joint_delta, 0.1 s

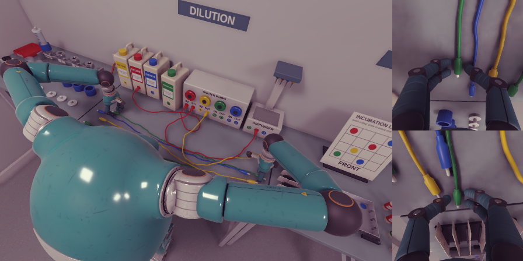R joints 60 101 -67 118 84 -69 40, 357 -454 22, 3 -13 -99, 100 -5 3, 24, tips 0 -21 145, 12 20 147, -12 20 147. L joints 59 88 -59 124 77 -79 46, 379 358 21, 7 12 -99, -99 13 -6, 24, tips 0 21 145, 12 -20 147, -12 -20 147. Torso joints 471. Base. Camera -150 -293 784, 61 20 -76, 41 -91 8

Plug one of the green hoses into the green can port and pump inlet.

R497497499498497503501499t500499500i500500500m500500500 L497498498499496502501499t500500500i500500500m500500500 B500500500
